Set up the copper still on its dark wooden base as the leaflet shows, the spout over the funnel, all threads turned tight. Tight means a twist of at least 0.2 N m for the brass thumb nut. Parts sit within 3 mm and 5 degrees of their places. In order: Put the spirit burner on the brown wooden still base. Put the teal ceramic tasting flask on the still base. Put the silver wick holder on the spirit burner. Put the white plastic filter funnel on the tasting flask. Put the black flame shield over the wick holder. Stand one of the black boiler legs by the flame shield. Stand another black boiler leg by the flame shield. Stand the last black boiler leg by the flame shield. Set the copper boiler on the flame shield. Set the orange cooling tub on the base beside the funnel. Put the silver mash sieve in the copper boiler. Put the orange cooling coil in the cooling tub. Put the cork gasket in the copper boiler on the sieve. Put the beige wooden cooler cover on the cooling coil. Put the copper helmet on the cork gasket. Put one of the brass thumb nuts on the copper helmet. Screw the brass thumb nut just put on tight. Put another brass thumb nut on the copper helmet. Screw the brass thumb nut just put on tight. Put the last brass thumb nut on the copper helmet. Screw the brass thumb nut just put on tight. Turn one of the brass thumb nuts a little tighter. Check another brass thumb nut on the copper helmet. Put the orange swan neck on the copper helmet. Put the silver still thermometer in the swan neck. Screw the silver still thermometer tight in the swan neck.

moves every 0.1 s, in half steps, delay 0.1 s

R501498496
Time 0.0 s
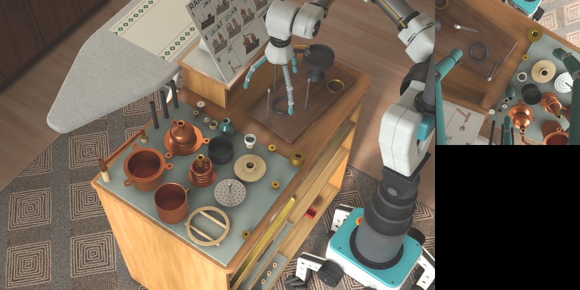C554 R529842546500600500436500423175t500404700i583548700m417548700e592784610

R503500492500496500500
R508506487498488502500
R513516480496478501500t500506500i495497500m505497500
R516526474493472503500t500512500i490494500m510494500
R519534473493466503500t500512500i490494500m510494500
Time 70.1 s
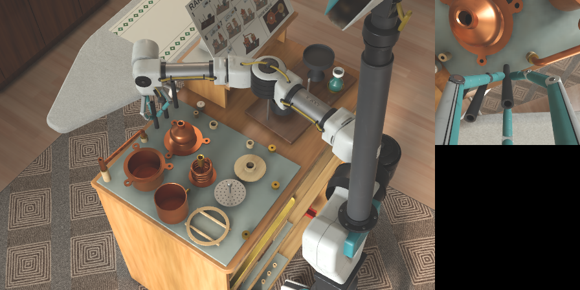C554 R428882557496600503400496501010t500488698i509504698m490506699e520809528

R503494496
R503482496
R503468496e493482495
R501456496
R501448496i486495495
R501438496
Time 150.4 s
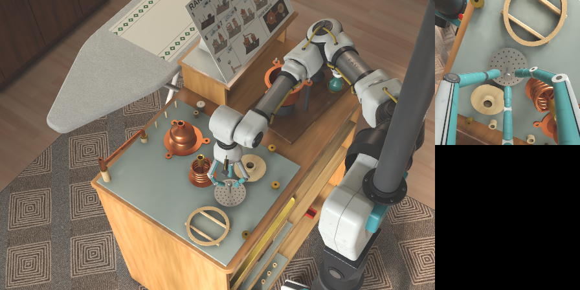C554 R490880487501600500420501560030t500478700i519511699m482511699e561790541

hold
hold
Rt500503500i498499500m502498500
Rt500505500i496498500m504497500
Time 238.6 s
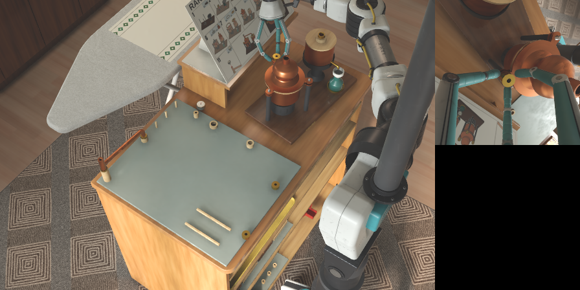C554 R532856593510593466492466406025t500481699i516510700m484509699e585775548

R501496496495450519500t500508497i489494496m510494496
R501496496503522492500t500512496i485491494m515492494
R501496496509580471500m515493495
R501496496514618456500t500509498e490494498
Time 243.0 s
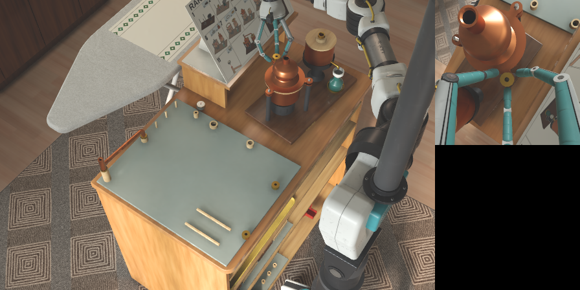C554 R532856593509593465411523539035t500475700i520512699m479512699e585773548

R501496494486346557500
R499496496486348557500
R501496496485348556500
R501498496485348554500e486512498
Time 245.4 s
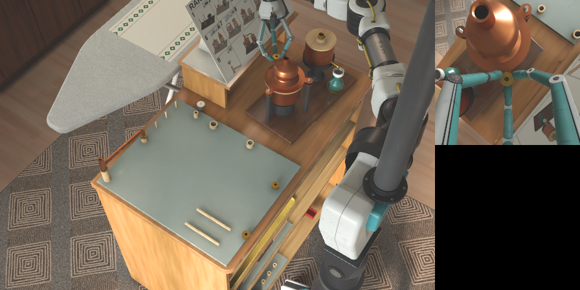C554 R532856593509594466427530562020t500483699i513508698m487509698e585772548

R503498494514654443500
R503498494515652444500e482492501
R503498494515652444500i489494497m510487495
R503498492515652444500
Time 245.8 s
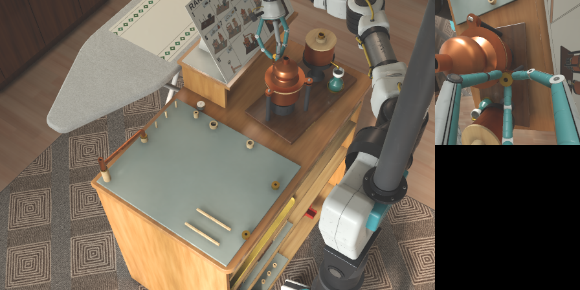C554 R532856594509594466506533594020t500482699i512508697m486508699e585770548

R503498492514652443500t500513495i491494498
R501498492514652443500t500510496i493495498m508491496e478498500
R501498492514652443500t500503499i497498500m503497499e480492499
R501498494513646445500t500499501i499500500m499500500e478490498
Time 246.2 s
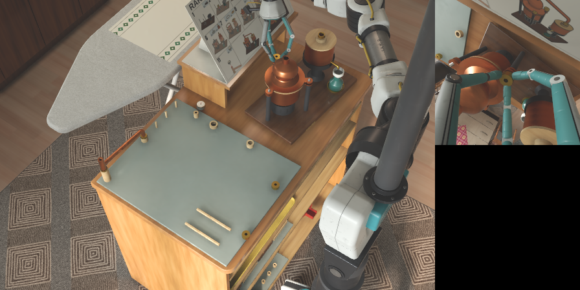C554 R532856593510594466580513559020t500483699i513509697m486509699e584769548

R501498494511608459500t500498501i500501500m499500500
R499498494506564477500t500498500i500501499m497499499
Rt500498500i501502500m498500500
Rt500495500i503503500m495502500
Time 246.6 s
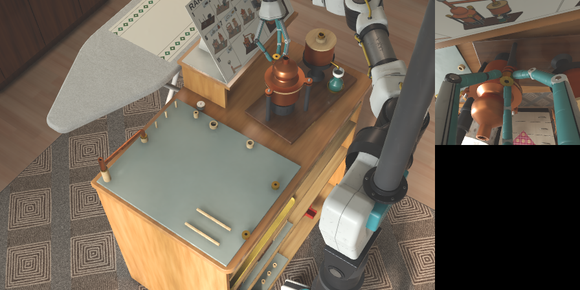C554 R532856593510593466599496516026t500480699i516509697m483509699e583768548

Rt500496500i505504501
Ri506503502m497502500
Ri503501502
Ri501499501
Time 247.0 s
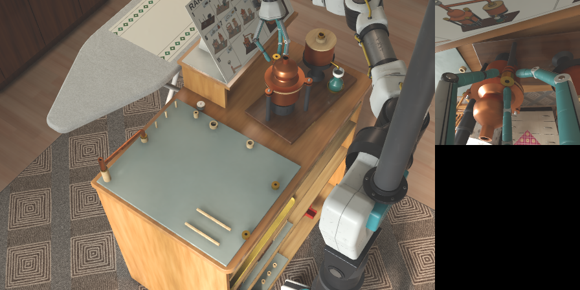C554 R532856593510593466599495515036t500476699i521513700m479512699e583768548

R501494496
R500484500
R499474504
R499468506
R497468506
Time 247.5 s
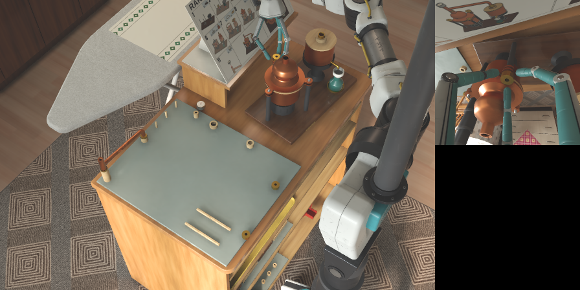C554 R532853594509593466599496515036t500476699i521512699m479512699e583767548

hold
R500486500
hold
hold
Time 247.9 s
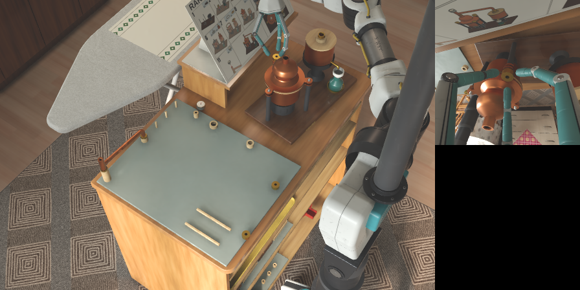C554 R531851595510593466599496515036t500476699i521512699m479512699e582766548

hold
R501496494
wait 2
R501498496
Re482498499
Re480490499
R501498494e478484496
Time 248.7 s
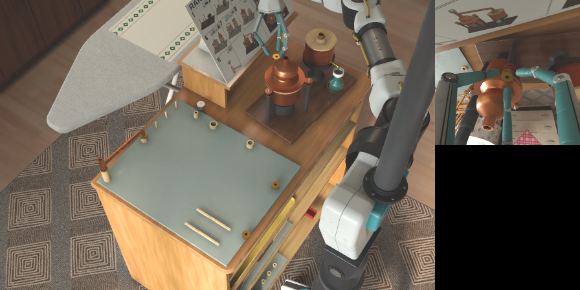C554 R531851595510593465599495515036t500476699i521512699m479512699e581765548

Re480482497
Re478480496
Re474480496
Re472480495
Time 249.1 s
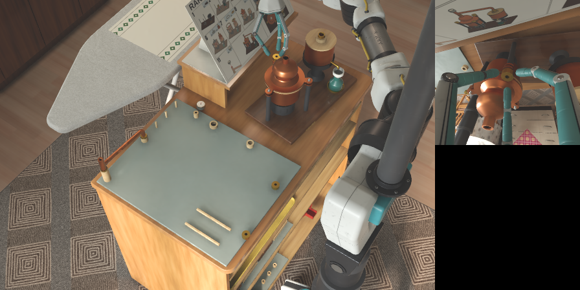C554 R531851595510593465599495515036t500476699i521512699m479512699e579761547

Re470480495
Re470482495
R503496496e473486493
Re473488493
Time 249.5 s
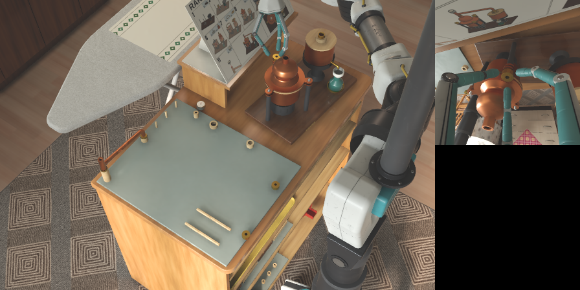C554 R531851595510593465599495515036t500476699i521512699m479512699e577757547

R501494494e474492496
Re481494495
hold
hold
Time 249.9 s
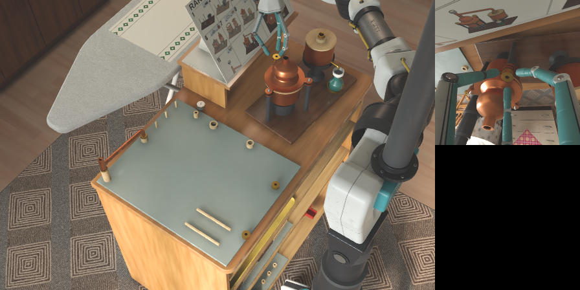C554 R531851595510593465599495515036t500476699i521512699m479512699e575755546

hold
hold
R501472494
R501446492500498500500t500499500i500501500m499501500
R493414481502488502500
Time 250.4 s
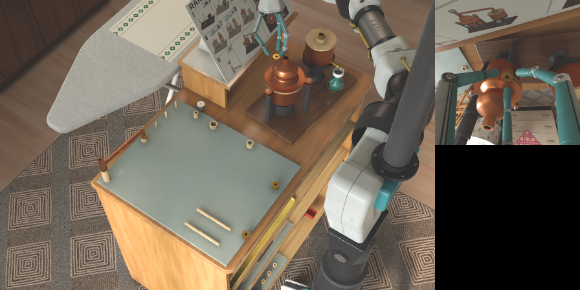C554 R531849595510593466599495515036t500476699i521512699m479512699e576753547

R482400464501474508500
R461422433501446516500e542458505
R441458405500420524500e538474502
R428494383499400528500e526486500
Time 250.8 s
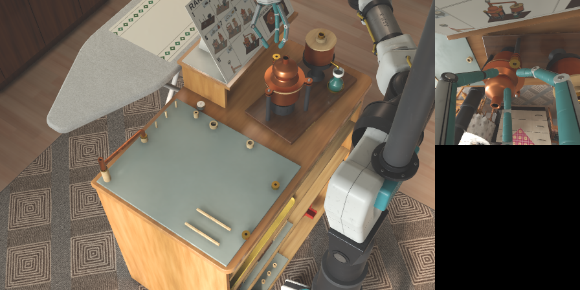C554 R528837590510594468595500532037t500475700i521513700m478513699e584746548

R422512373499392530500
R422520369499388532500
R425524368498388534500
R433528365498384534500
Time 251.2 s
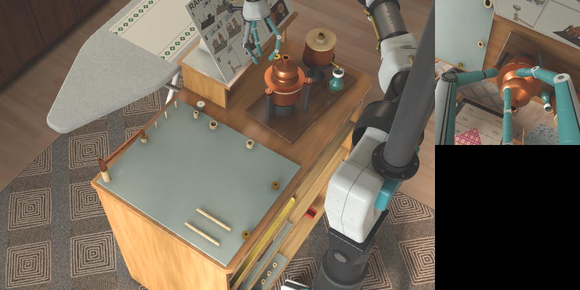C554 R516839571512596475561513578038t500475700i521513700m478513699e587746548

R444534363497380532500e502514500
R458540361497378530500e498518500
R472546362497376528500e500516500
R489552362500374526500
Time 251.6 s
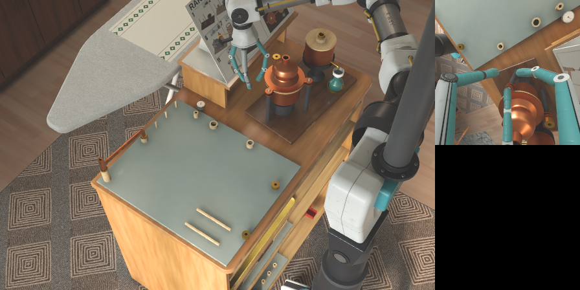C554 R507845551510598481498519598038t500475700i521513700m478513699e587749548

R505558363500374524500
R520564366501376520500
R534568370501378516500
R545570374502380514500e514532498
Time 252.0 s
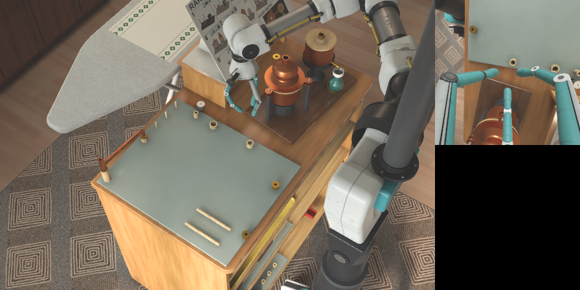C554 R508854531509599488435515575038t500475700i521513700m478513699e588753548

R553572375504382515500e514530498
R559572376504384515500
R561572378504384515500
R561572378504384513500
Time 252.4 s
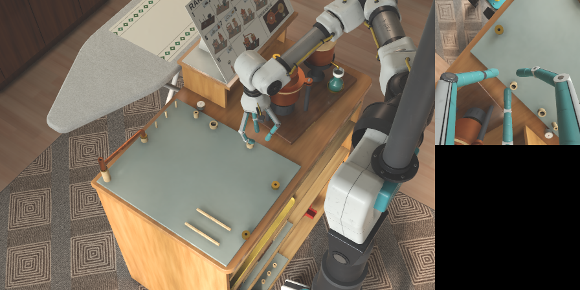C554 R516866513507600496402507521038t500475700i521513700m478513699e589759547

R558574384502388512500
R549582401502408511500e489550490
R537586425501432508500e490552488
R522580453501458504500e496556487
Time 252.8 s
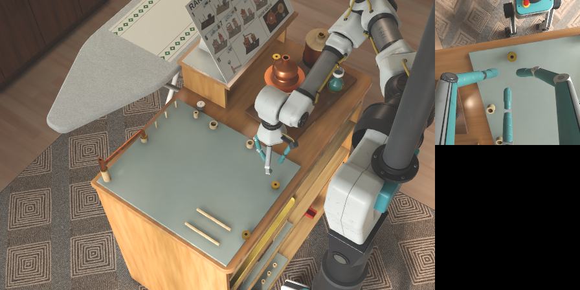C554 R524879496502600500407502464038t500475700i521513700m478513699e587767546

R512564476e508554487
R506540491e514538490
R503520496
hold
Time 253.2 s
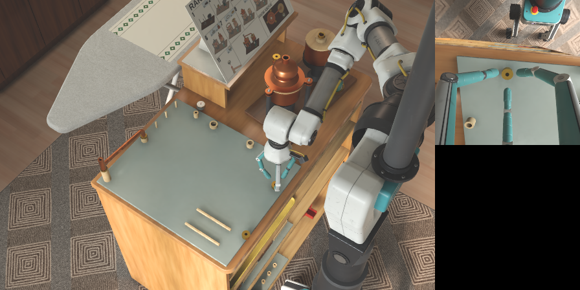C554 R526888492501600500412501452038t500475700i521513700m478513699e587774544

hold
hold
hold
R498512498500500502500
R498526500
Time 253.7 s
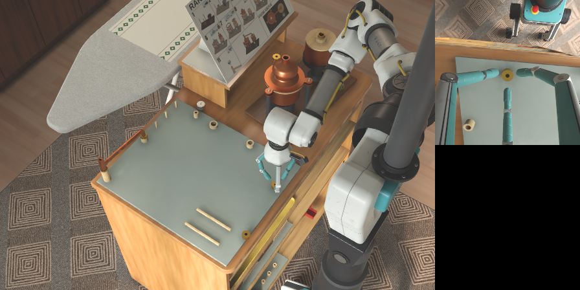C554 R526889493500600500412501452038t500475700i521513700m478513699e588774544

R498538500
R500538500
R500526498
hold
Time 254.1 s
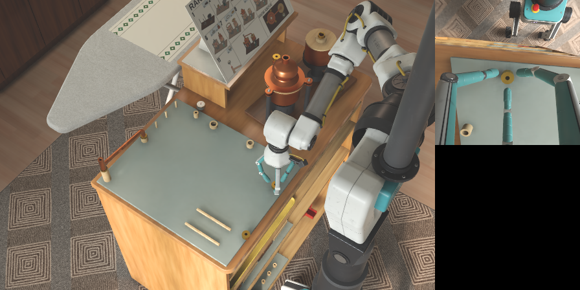C554 R526895493500600500412500452038t500475700i521513700m478513699e587777543

hold
Rt500503500i498498500m502499500
Rt500508500i493495500m507496500
Rt500512500i490494500m510494500
